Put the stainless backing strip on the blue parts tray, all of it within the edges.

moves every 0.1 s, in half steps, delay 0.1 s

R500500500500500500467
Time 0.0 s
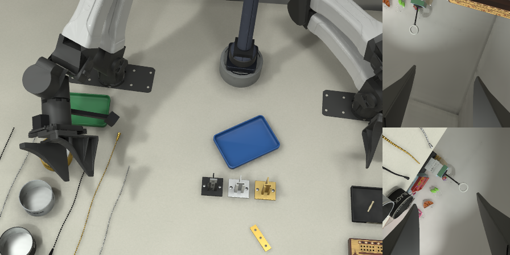C563 R450793378508527404576436489075 L606791379472518406596506473075

R515498494504498505500
R537496485506498513500
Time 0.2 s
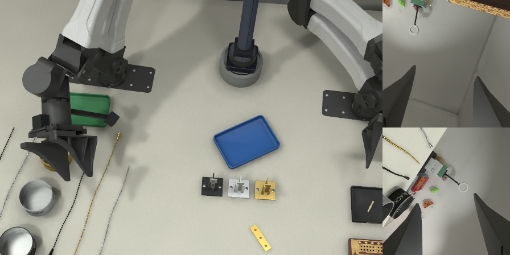C563 R451793377509527404576436489057 L606791379472518406596506473075

R573496478512496521500
R601492474515496533500
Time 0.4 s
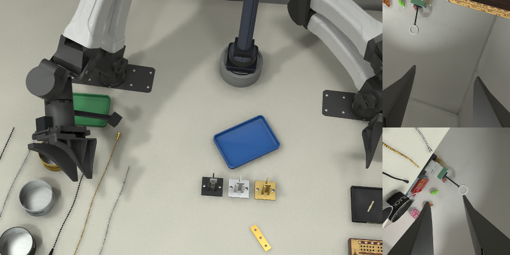C563 R455794377511528405577437490042 L606791379472518406596506473075

R614490483518498541500
R612494498521504546500
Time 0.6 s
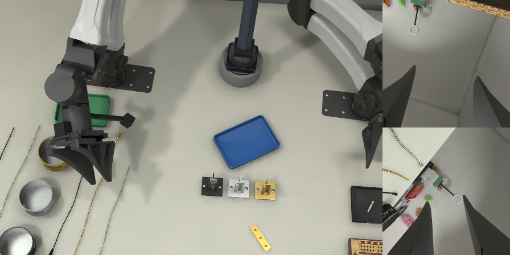C563 R466793374516531406582443495042 L606791379472518406596506473075

R605504518522510548500
R598510533522516550500
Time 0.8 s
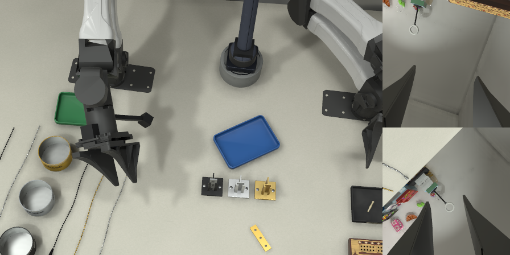C563 R479791374519536408587450498042 L606791379472518406596506473075

R591518543522518550500
R586528547522520550500
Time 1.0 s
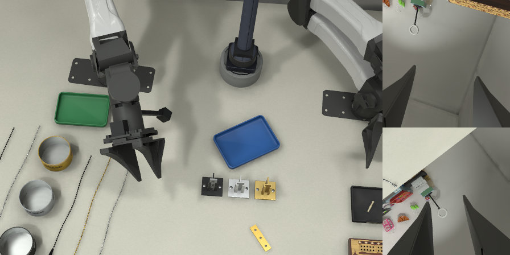C563 R491791377518540410591459500042 L606791379472518406596506473075

R582534548522520550500
R582534548518518551500
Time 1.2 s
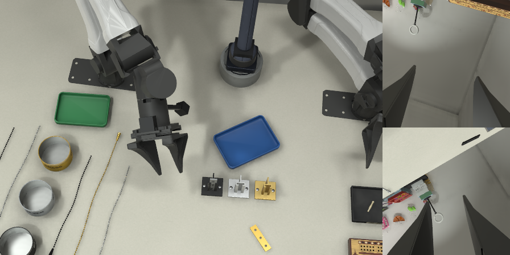C563 R501793381515547413595469499042 L606791379472518406596506473075

R575534539516516550500
R566530529513514546500
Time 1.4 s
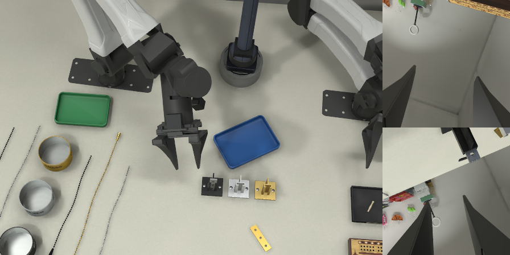C563 R510796385509554416598480498042 L606791379472518406596506473075

R546530516511512539500
R524528506507510531500
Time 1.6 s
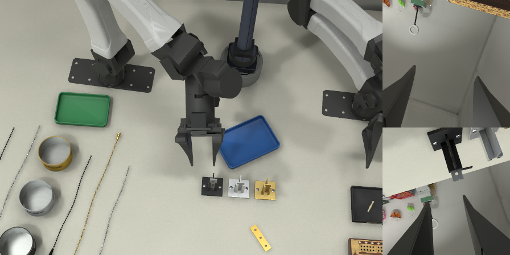C563 R517798387503557418599490497042 L606791379472518406596506473075

R506522498505510524500
R495512497502508516500
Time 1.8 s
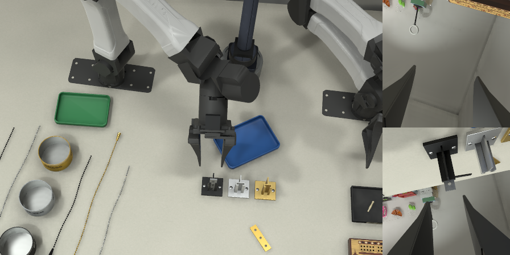C563 R520801388499559420600497496042 L606791379472518406596506473075

hold
hold
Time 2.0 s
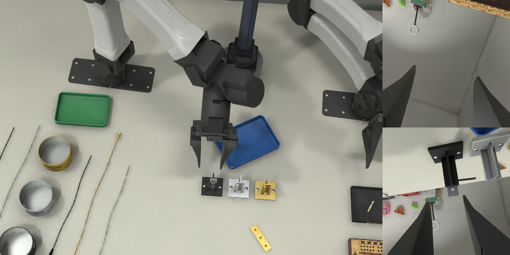C563 R520802388495560420600501494042 L606791379472518406596506473075

R500494494499504502488
R506498486498502501500
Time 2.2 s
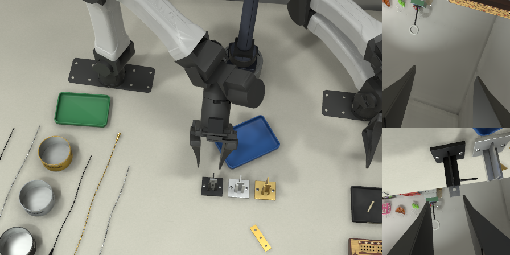C563 R520802388494561421600502494042 L606791379472518406596506473075

R513504473499502498500
R519508464499500496500
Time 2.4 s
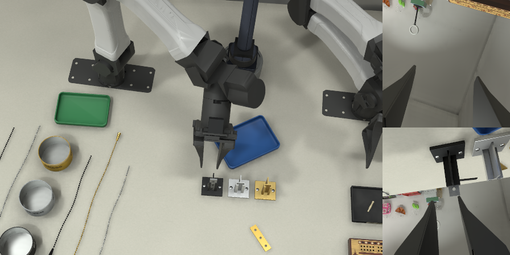C563 R520802387494561421600502494030 L606791379472518406596506473075

R525510456500500492500
R529508455
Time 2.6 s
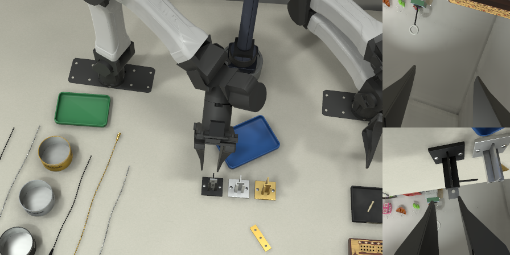C563 R519803385493561421600502493030 L606791379472518406596506473075

R530504460501496489500
R530502467499494490500
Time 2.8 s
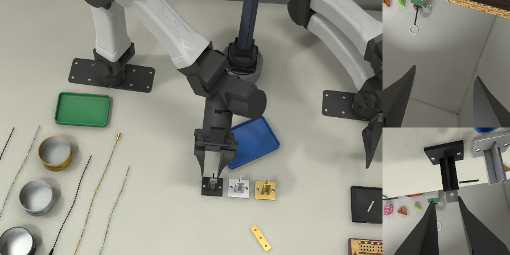C563 R520805382493561421600501492030 L606791379472518406596506473075

R526502474
hold
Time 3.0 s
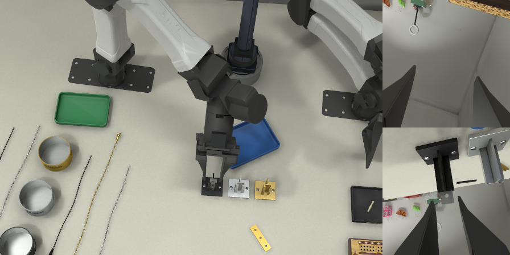C563 R521805381494561421600500492030 L606791379472518406596506473075

hold
R516500489501496496500
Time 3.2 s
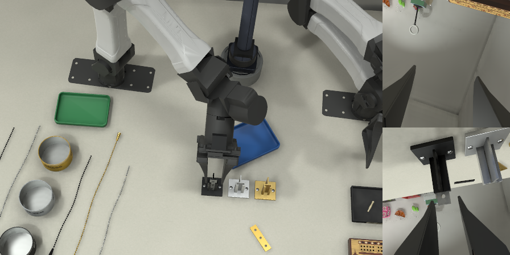C563 R522805380495561421600499493030 L606791379472518406596506473075

hold
hold
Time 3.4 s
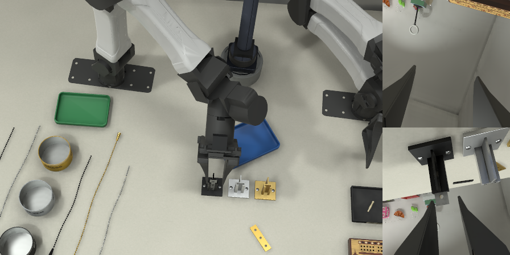C563 R522805380496561421600498494030 L606791379472518406596506473075

R510500493501498498495
hold
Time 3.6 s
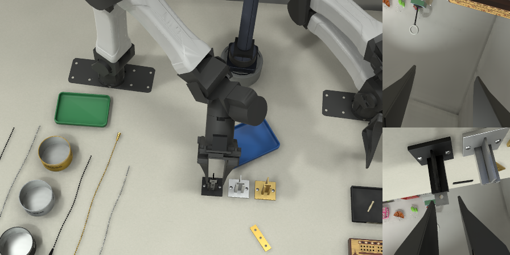C563 R522805379496561421600498494030 L606791379472518406596506473075

R510498493501498498495
hold
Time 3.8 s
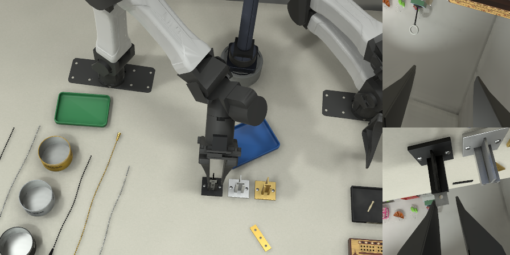C563 R522805379496561421600498494020 L606791379472518406596506473075

R510498493499498498495
hold
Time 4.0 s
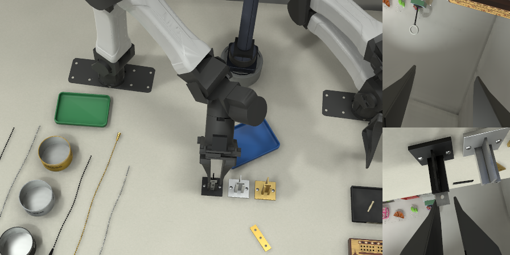C563 R522805379495561421600499493015 L606791379472518406596506473075

R517498493499498496495
hold
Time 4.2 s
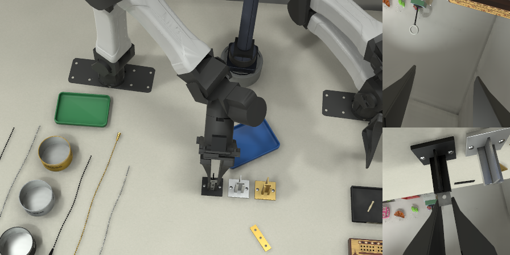C563 R522805379495561421600499494014 L606791379472518406596506473075

R515496494
R507486496
R501476498501498496496
R499464498501498496505
R502450499
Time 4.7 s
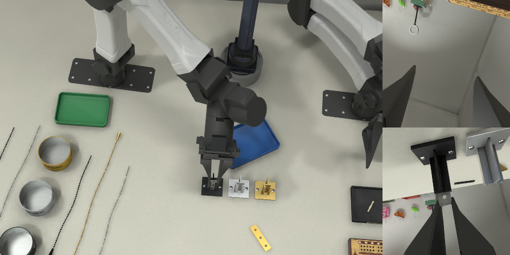C563 R522805379495561421600499493014 L606791379472518406596506473075

R502436499
R501428502
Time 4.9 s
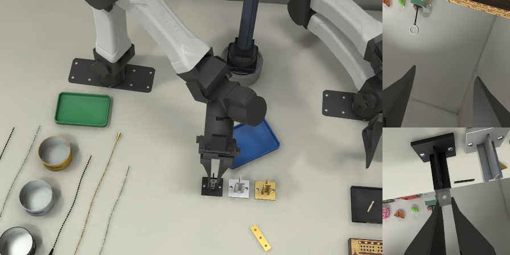C563 R522803379496562421600499494014 L606791379472518406596506473075

R499426502
R499426504499496498500
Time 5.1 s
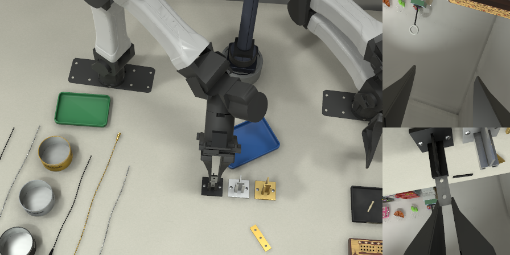C563 R522799379496562421600498494014 L606791379472518406596506473075

R503436510502482499500
R507450519505464503500
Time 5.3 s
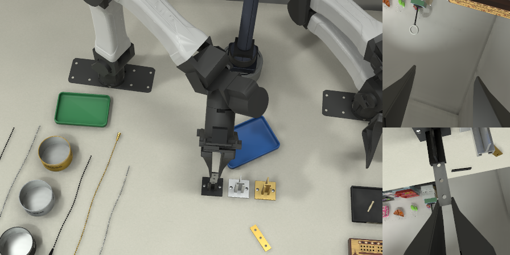C563 R522795379496561421600498494014 L606791379472518406596506473075

R517462531508442506500
R524472541511426509500
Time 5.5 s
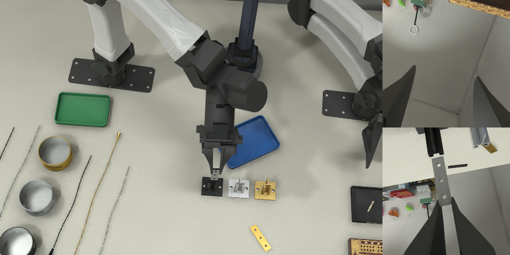C563 R522791380501562421600498500014 L606791379472518406596506473075

R532484553513414511500
R536496563514406513500
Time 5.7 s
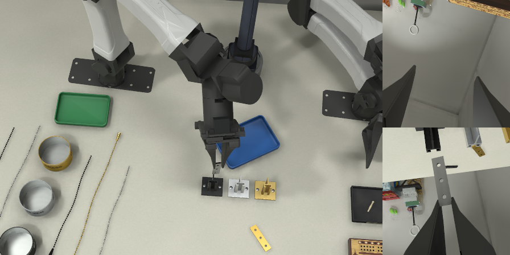C563 R523788383512563423599500515014 L606791379472518406596506473075

R540506570514404513500
R542514575513402511500
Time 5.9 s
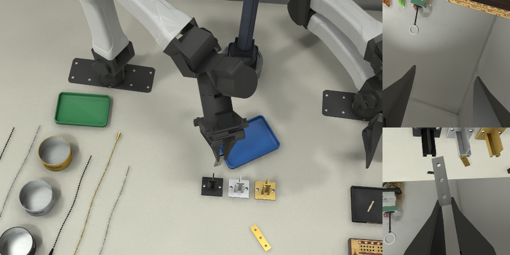C563 R525788387524566429594502534014 L606791379472518406596506473075

R543520579513400511500
R544526581515400510500
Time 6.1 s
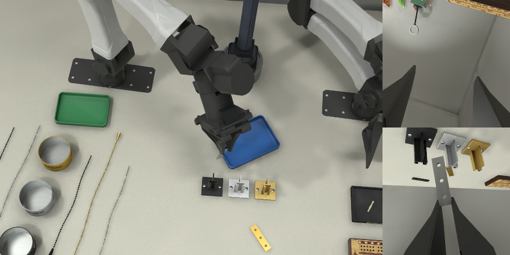C563 R528789391536570438585503553014 L606791379472518406596506473075

R544530581515400508500
R540536582515400510500
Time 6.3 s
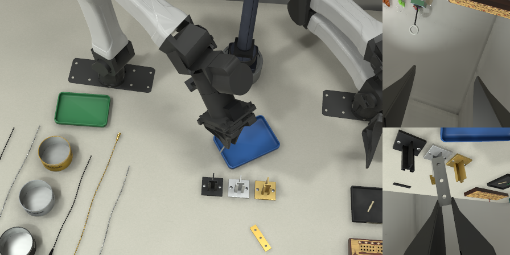C563 R531791396547572449572503570014 L606791379472518406596506473075

R533550580515400510500
R525562576516400514500
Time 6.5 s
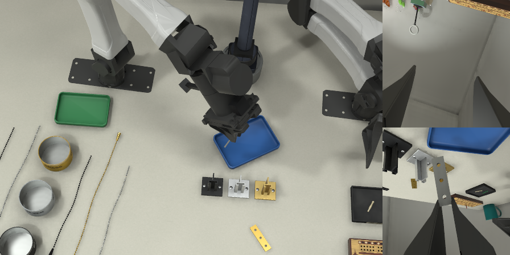C563 R534792400556573461555502583014 L606791379472518406596506473075

R518564565516410512500
R511556553513424511500
